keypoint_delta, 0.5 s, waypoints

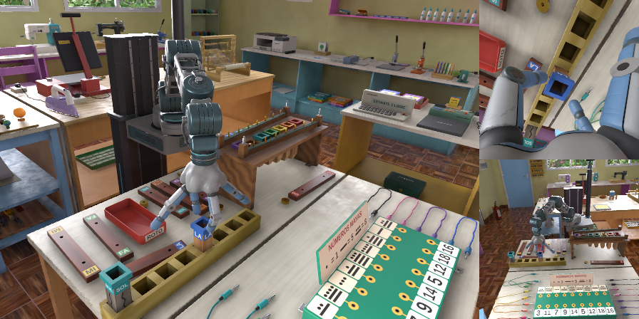R -67 502 695, 0 100 0, 50 0 -86, 61, tips 0 -40 158, 124 0 139, 0 40 157, -124 0 138. Base. Camera 642, 2 44 90, 100 -5 0

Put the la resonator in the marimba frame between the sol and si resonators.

R500519500498500504502500496t500500500i500500500m500500500r500500500 B500500500
